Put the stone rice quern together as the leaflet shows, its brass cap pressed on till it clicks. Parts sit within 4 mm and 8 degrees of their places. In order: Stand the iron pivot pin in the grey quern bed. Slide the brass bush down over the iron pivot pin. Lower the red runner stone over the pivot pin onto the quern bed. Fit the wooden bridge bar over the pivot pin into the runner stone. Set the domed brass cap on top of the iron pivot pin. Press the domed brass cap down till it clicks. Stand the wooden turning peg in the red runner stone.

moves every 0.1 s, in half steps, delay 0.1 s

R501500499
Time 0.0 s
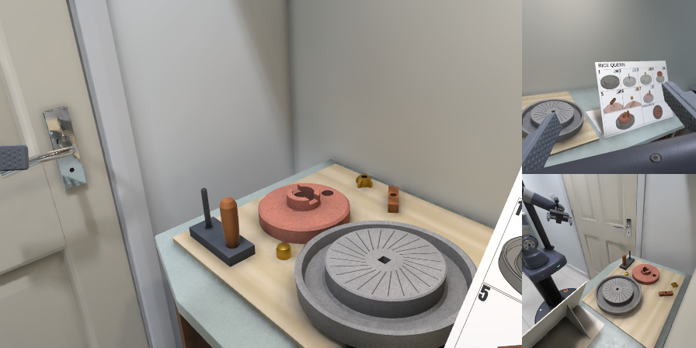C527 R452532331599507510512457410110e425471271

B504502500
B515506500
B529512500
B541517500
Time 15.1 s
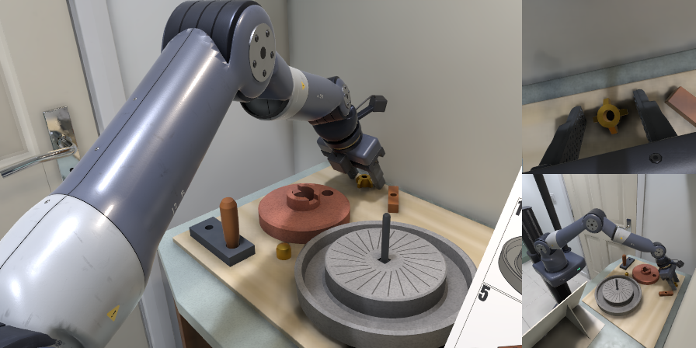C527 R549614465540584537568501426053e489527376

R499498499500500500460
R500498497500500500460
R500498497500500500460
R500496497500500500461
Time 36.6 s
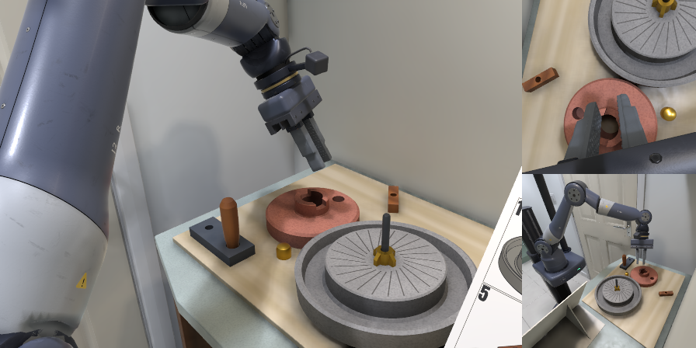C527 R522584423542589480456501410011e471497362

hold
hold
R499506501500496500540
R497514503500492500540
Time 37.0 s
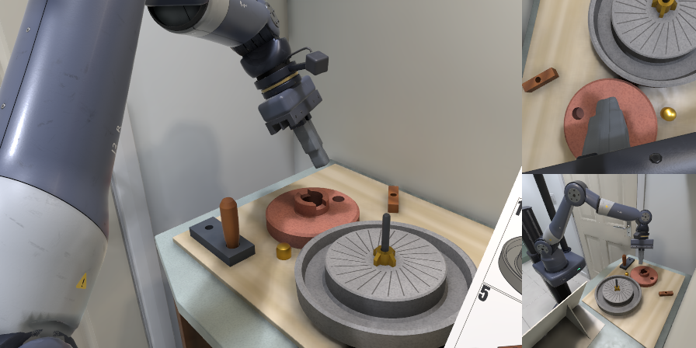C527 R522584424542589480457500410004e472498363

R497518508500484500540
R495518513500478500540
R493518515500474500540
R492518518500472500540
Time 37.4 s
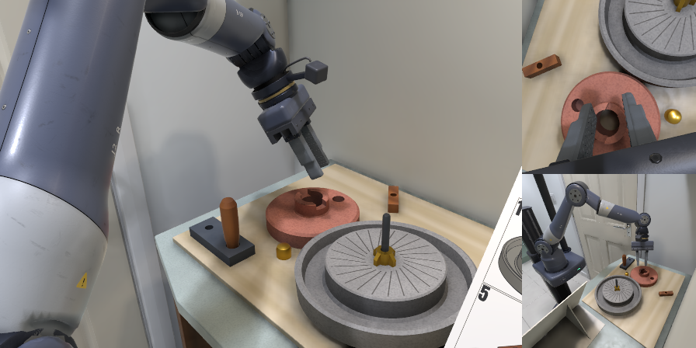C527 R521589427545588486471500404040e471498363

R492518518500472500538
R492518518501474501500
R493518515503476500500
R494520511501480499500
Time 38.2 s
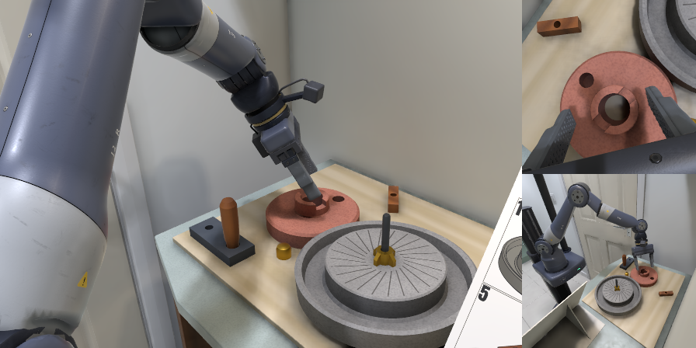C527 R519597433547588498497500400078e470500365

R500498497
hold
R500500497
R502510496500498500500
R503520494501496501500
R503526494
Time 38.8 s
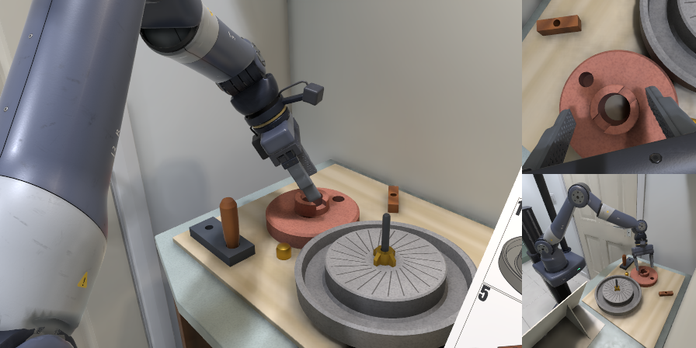C527 R520599432547588499498500400078e470500366

R500526494500498500500
R499516496
hold
hold
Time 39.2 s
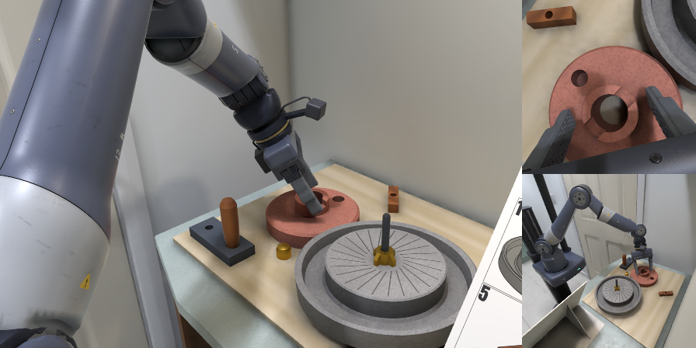C527 R520603432547588500499500400078e471502367

R500496497500500500460
R501498499500500500460
R500498500500500500460
R499498499500500500460
R499498496500500500460
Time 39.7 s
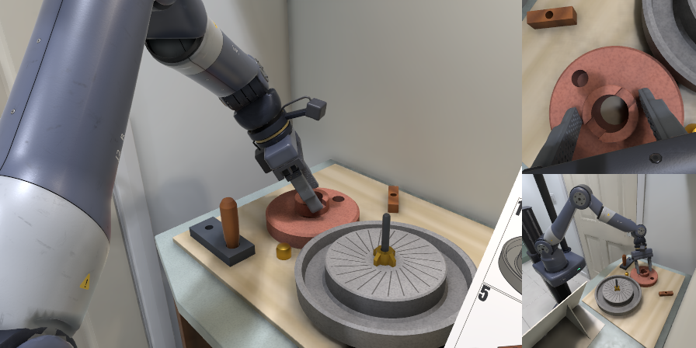C527 R520603432547588499499500400057e471502367

R499498496500500500490
R499498496500500500490
R499498496500500500490
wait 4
R499506496
R499512496501500501500
R499514496
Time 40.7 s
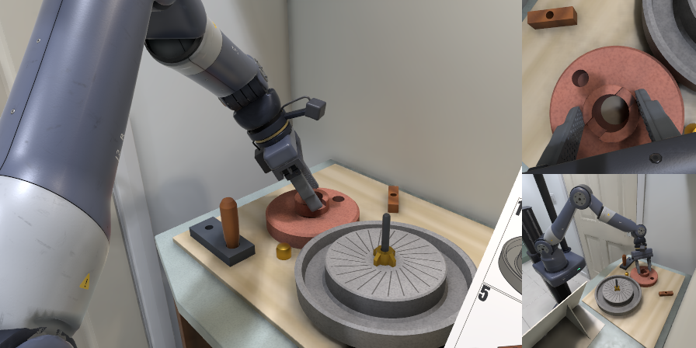C527 R520603432547588500499501400057e471502367

hold
R499512496499500501500
R499512496
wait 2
R499516496
R499520496
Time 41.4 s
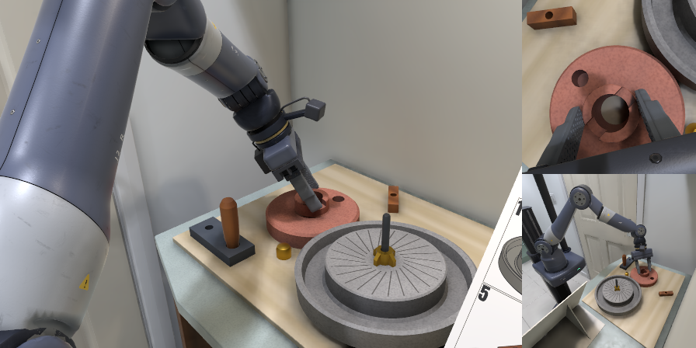C527 R520604432547588500498501400057e471502367

hold
hold
R499522496
R499526496
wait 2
R500518497
R500510497
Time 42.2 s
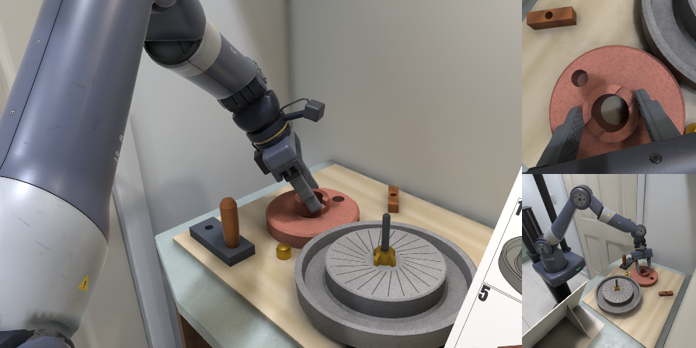C527 R520604432548588500498501400057e471503367

R500502497
R500498497
R500496497
R500494497
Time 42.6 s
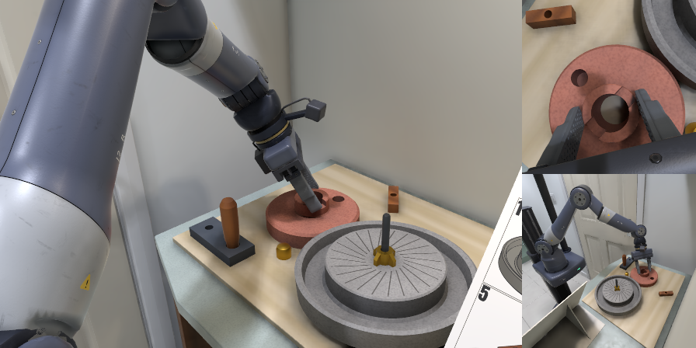C527 R520604432546589499498500400057e471502367

R500492497
R499490499
R499488499
R497486500
R499486501
R497488503
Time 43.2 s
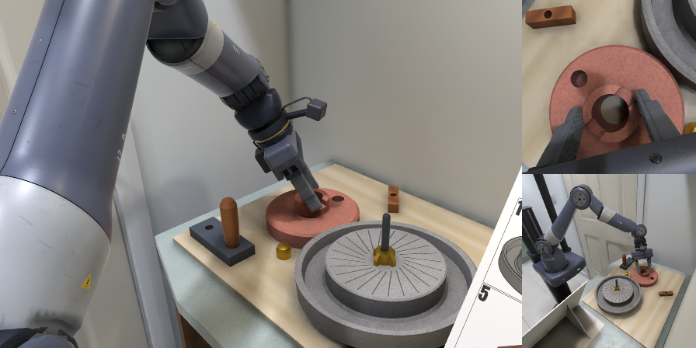C527 R520603432546589499498500400056e471502367

hold
hold
hold
R500498497500500500500
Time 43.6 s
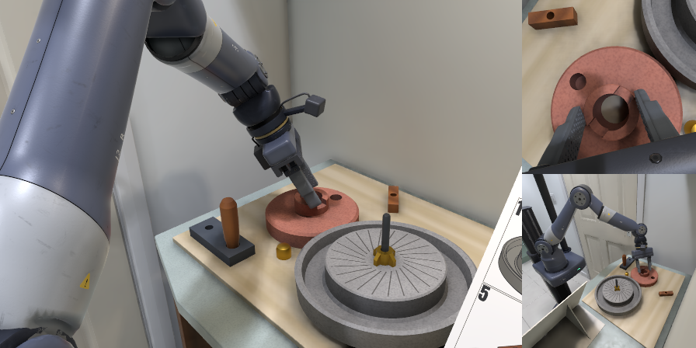C527 R520602432546589498497499400055e471502367

hold
hold
hold
R500498497500500500500
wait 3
R500498497500500500515
hold
hold
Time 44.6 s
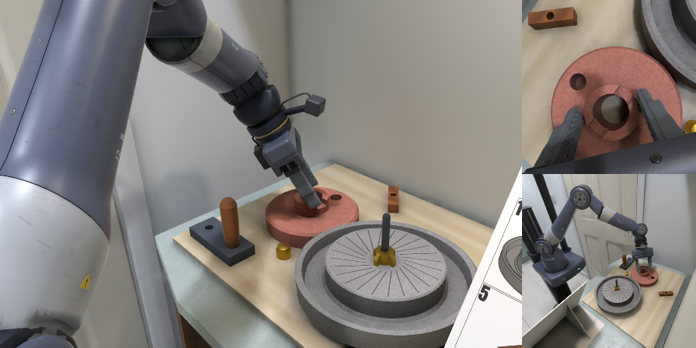C527 R520602432546589498497499400069e471502367

hold
hold
R499502499501494499500
R500506500503486500500
R500512500503484500500
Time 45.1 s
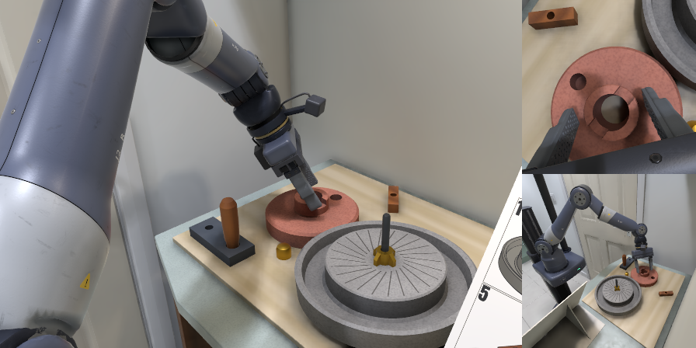C527 R520603433547588500501500400070e471502367

R500520497503486500500
R499516496
R500506497500496500500
hold
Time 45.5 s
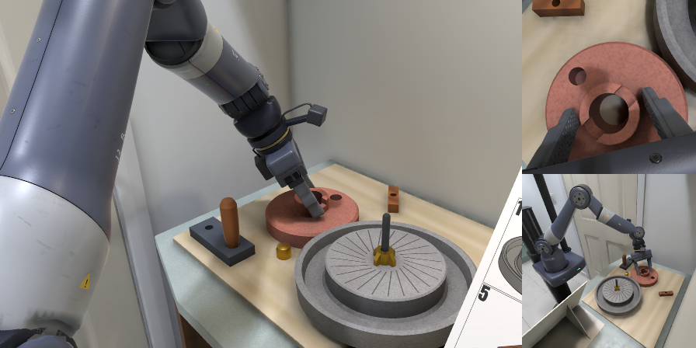C527 R520606433546588505509501400070e471502367

R500498497500500500460
R500498497500500500460
R500498497500500500460
R500498497500500500460
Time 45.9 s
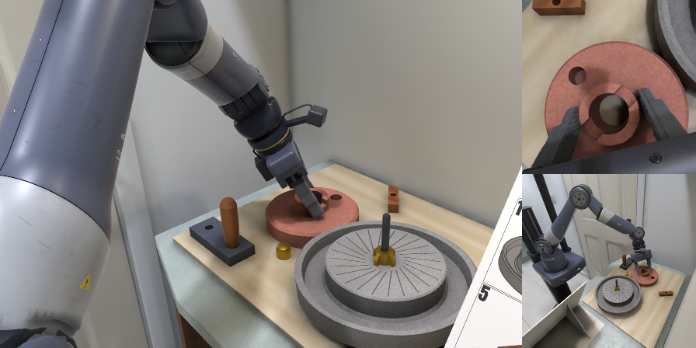C527 R520606433546588505509501400058e471502367

R499498499500500500490
R499498499500500500490
R500498497500500500490
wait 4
R500496497500502500500
R500494497500504500500
hold
R500492497
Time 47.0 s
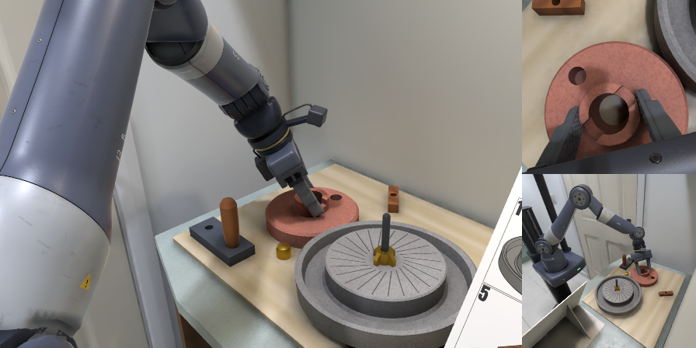C527 R520606433546589504509500400058e471502367

R500490497501508499500
R500488497500514497500
R499486499500522497500
R497486500500528500500
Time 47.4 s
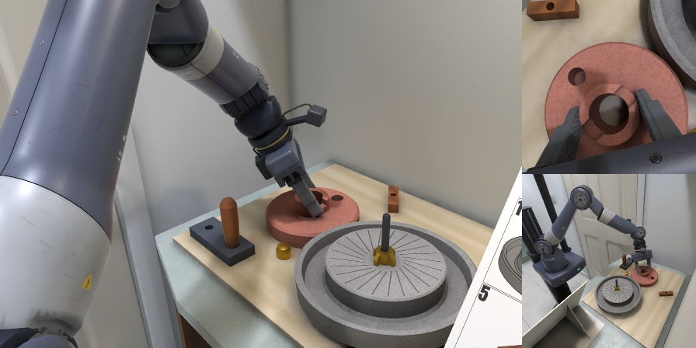C527 R520606432547588500499500400058e471503368

R497488500500536500500
R497490500501542499500
R497490500500544497500
R496490498499546499500
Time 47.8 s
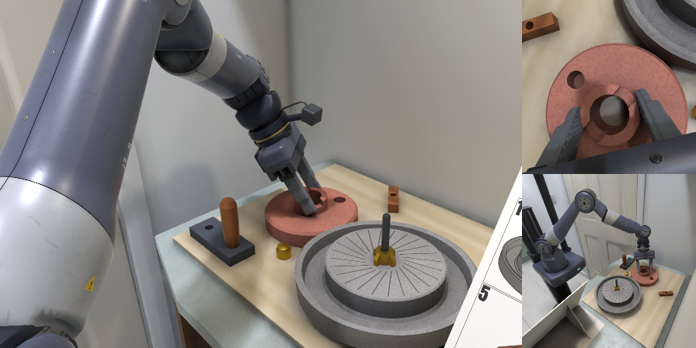C527 R519605433545588486469501405058e472509372

R496492498499546499500
R497494500499544499500
R497496500500544500500
R499496499500546500500
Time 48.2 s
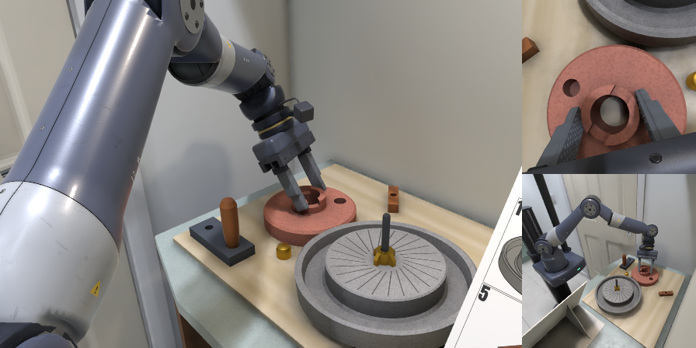C527 R519605433538588472440500420057e473516377

R499496496499546499500
R496496496499546499500
R497496494500546500500
R499496496500546500500
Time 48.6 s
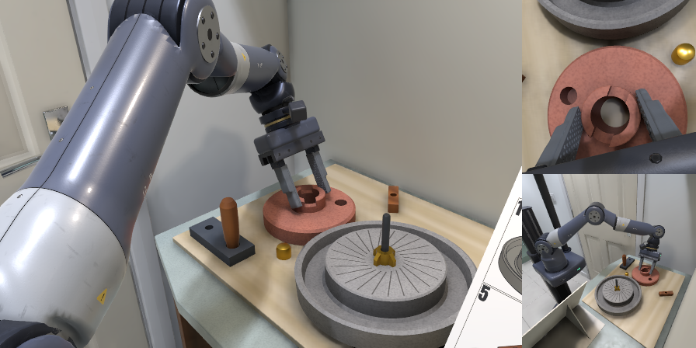C527 R518605433527588462417501444058e476524380

R497496497500546500500
R497496497500546500500
R497498497500542500500
R499498499500534500500
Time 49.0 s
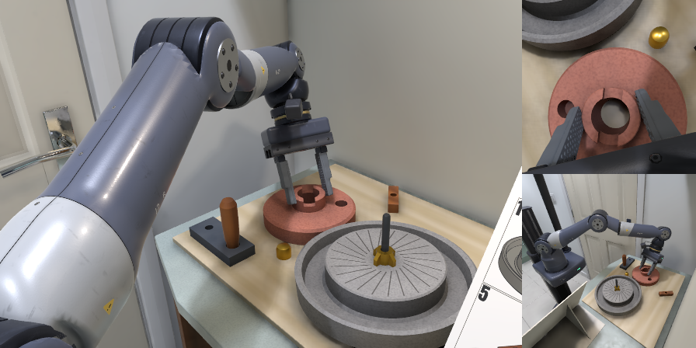C527 R518605433513588455404500474056e480533382

R499498499500524500500
R500498497500516500500
hold
R500498497500504500500
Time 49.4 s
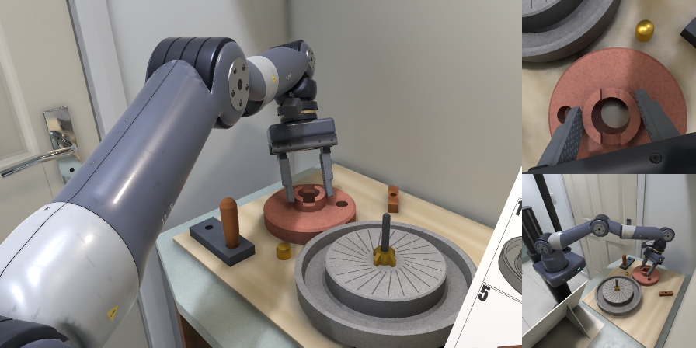C527 R518605433507588453401501485056e482537383

hold
hold
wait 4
R500498497500502500510
R500498497500502500507
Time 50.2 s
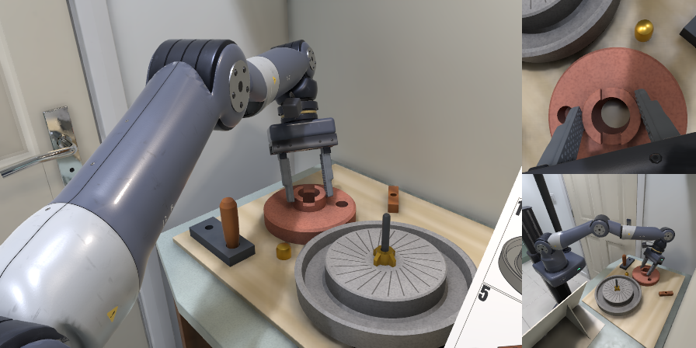C527 R518605433507588453401501485056e482537383

hold
hold
R499498499
R499498501501498501500
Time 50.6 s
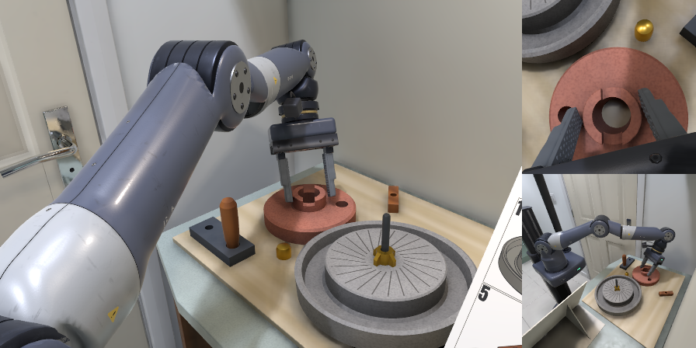C527 R518605433507588453401501486063e482538383

R497500503501498501460
R499500501500500500460
R500498500500500500460
R500498500500500500490
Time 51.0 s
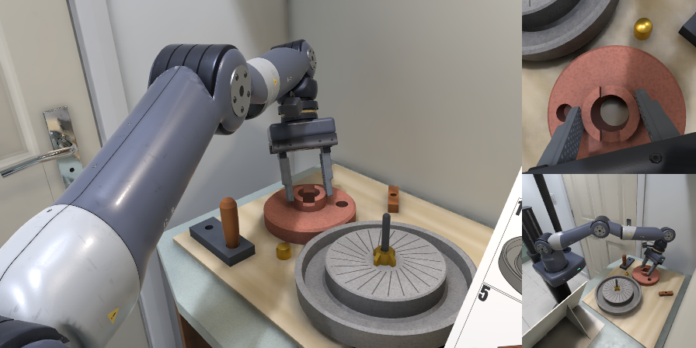C527 R518605433507588453401500485056e482539383

R500498500501500501490
R500498500503500500490
hold
hold
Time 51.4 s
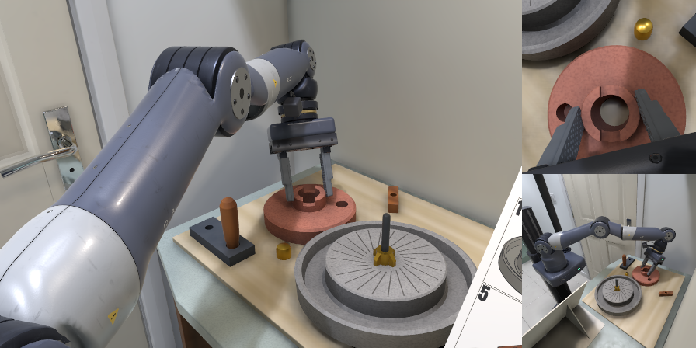C527 R518605433507588454401500485056e482539383

R500498500500502500500
hold
hold
R500504500503500500500
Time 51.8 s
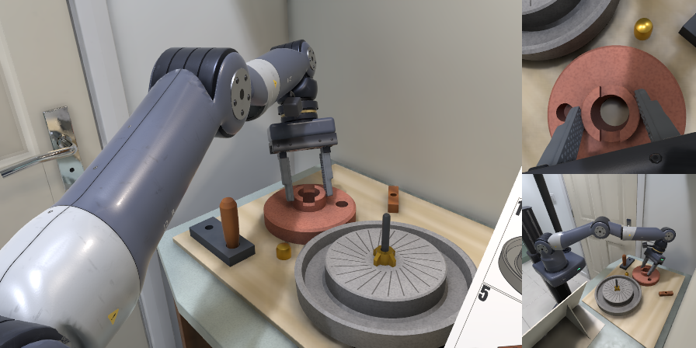C527 R518605434507588453401500485056e482540384

R500510500
R500512500503496500500
R500514500501492501500
R501514499501490501500
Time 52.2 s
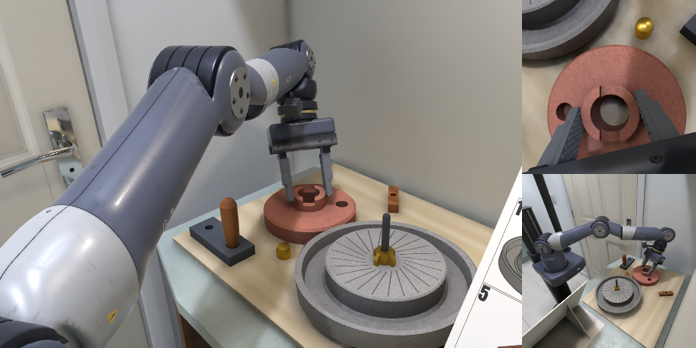C527 R518605434508588454401501484056e482539383

R501516499501484501500
R500518497500480500500
R500518497500478500500
R500516497501476501500
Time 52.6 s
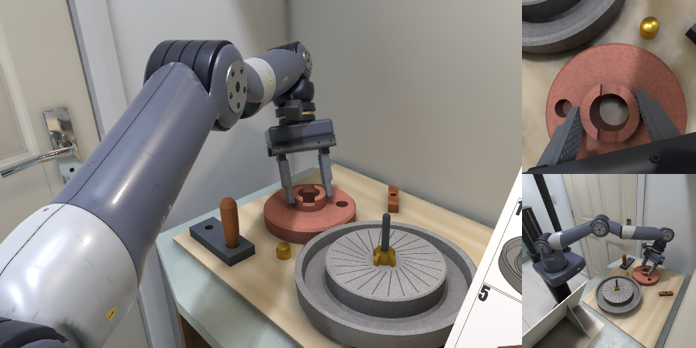C527 R518606434512588455403500474057e480536383

R500514497501476501500
R501512499501474501500
R500510497500476503500
R500510497500484503500
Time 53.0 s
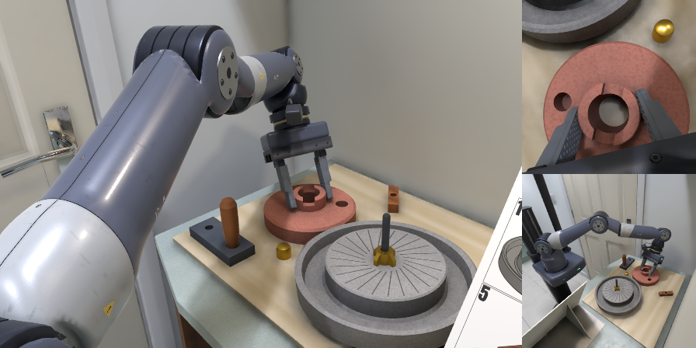C527 R518607434519588458408501460058e478532382

hold
R500508497
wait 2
R500504497501498501500
R500502497501500501500
R500500497
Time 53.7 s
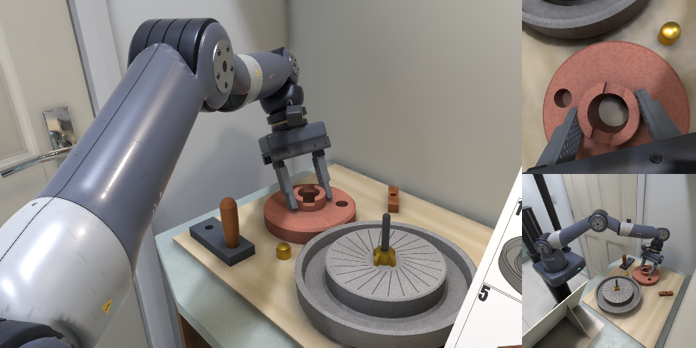C527 R518607434521588458410501457058e478531382

R500496497
R500494497
R500492497
R500490497
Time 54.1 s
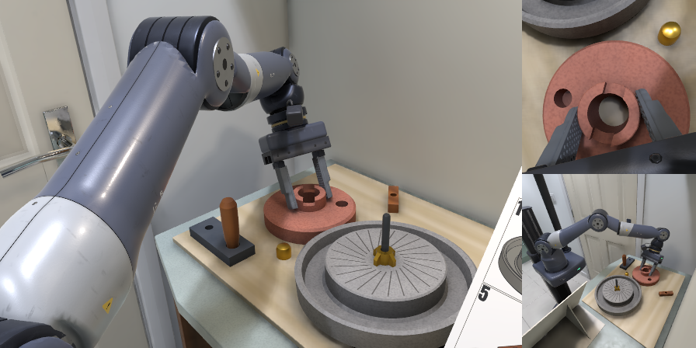C527 R518607434520589459410501457058e478531382

R500488497
R500486497
R499484499
R499484499
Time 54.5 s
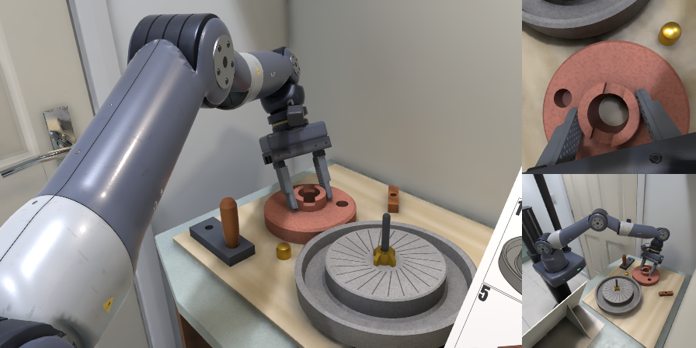C527 R518607434520589459410500457058e478530382

hold
hold
hold
R499486499
R499484499
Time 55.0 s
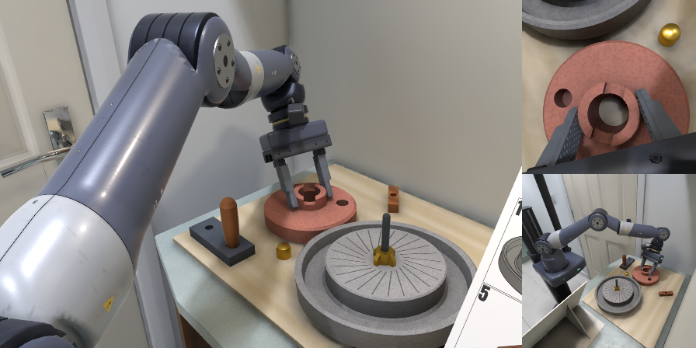C527 R518606434520589459410500457058e478530382

R499482499
R497482497
R497482497
R499482499
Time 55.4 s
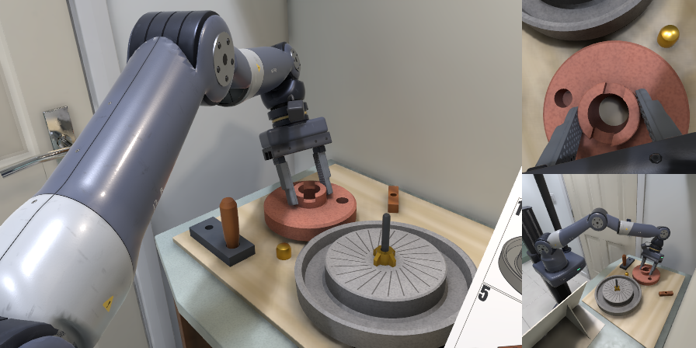C527 R518605434520589459410500457058e478529381

R499482499
R500484497
R500486497
R499488499
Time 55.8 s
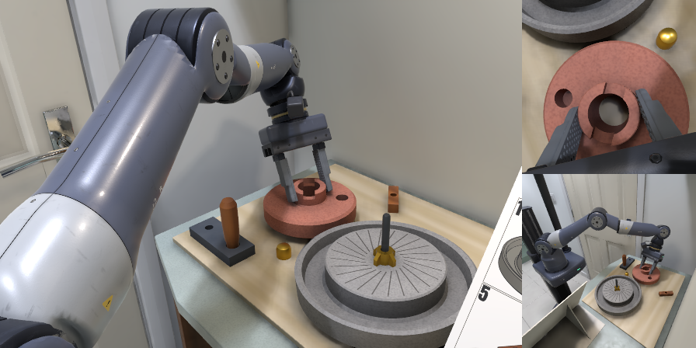C527 R518603434520589459410500457058e478529381

hold
hold
R499488499499504499500
R497486497499508499500
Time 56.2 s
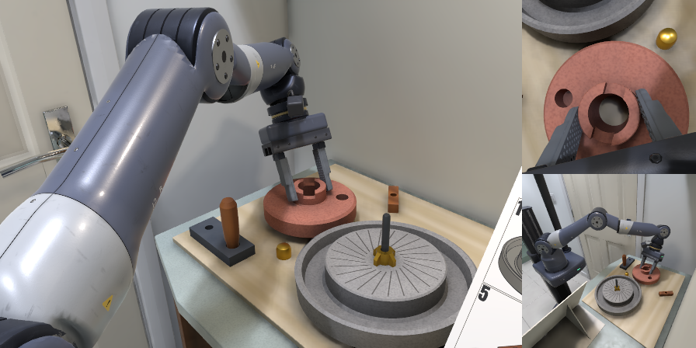C527 R518603434520589458409501458058e478529381

R499482499500512500500
R499470499500514500500
R499466499500520500500
R496466498500524500500
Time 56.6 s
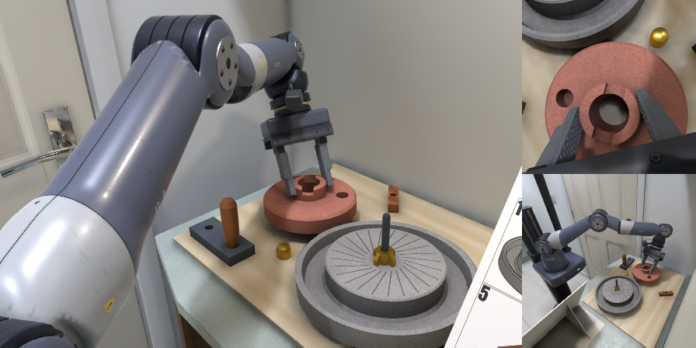C527 R518600434515589456405501469058e480531382

R497466497499526499500
R499462499499528499500
R499464496501524499500
R499474496501514499500
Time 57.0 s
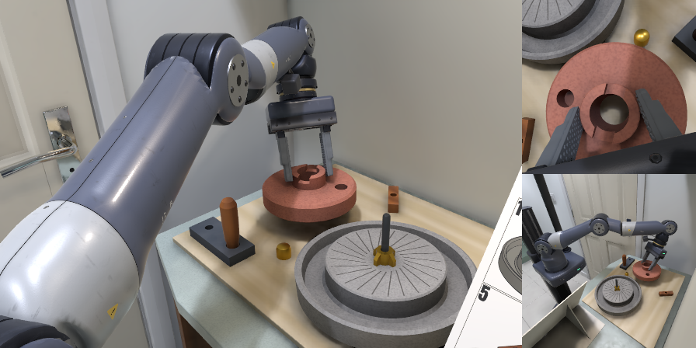C527 R518594434506589455401501489058e482535382

hold
hold
R499490496
hold
hold
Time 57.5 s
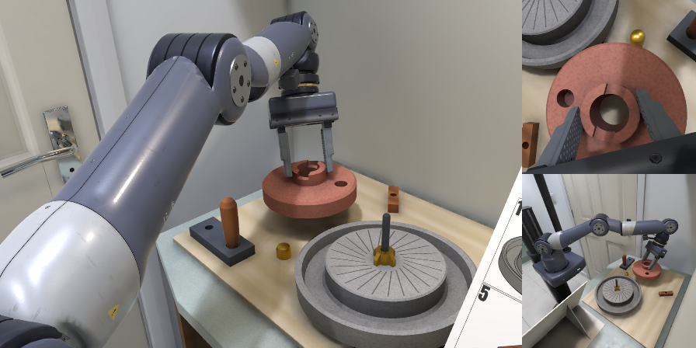C527 R518593434505589455400501491058e482535382

hold
R497490494
hold
hold
R497488497
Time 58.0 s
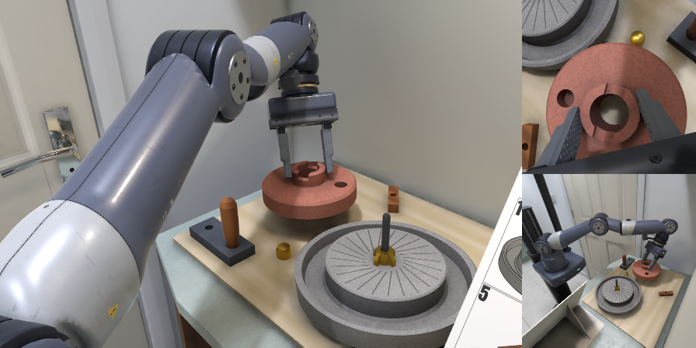C527 R518593434505589455400501491058e482535382

hold
hold
R499500496
R499510496
R499514496
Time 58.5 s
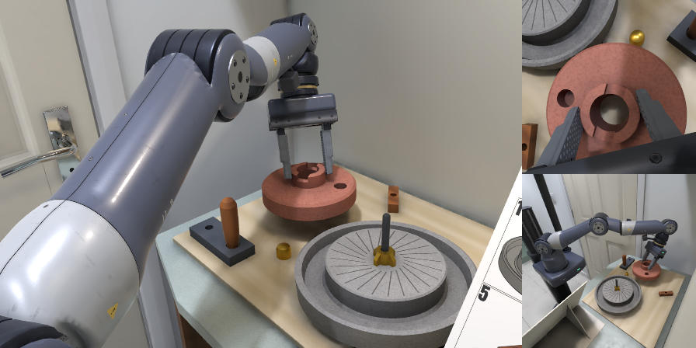C527 R518596434505589455400501491058e482535382

R497512497
R497510497
R497508497
R499504496
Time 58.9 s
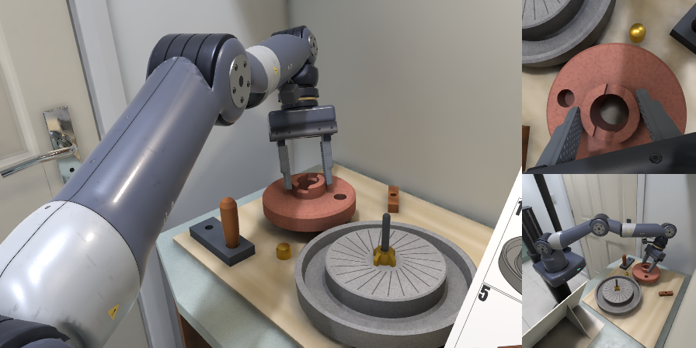C527 R517600434505589455400501491058e482536382

R499502496
R500500497
R499498499
hold
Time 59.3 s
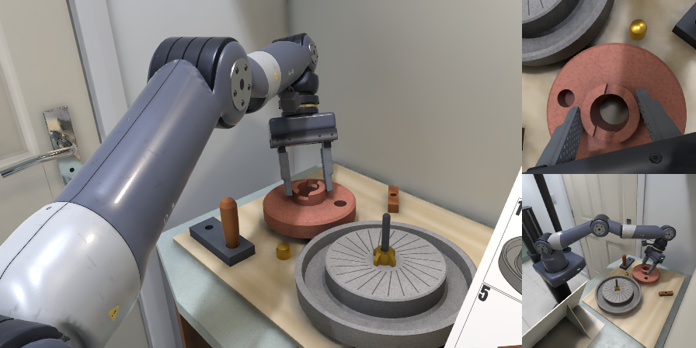C527 R518603434505589455400501491058e482537383

hold
R499490496
hold
hold
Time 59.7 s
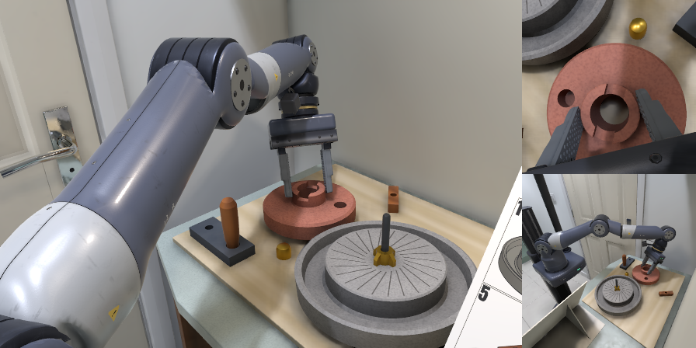C527 R517603434505589455400501491058e482537383

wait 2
R499492499
R499496499
R499500496
R499500496
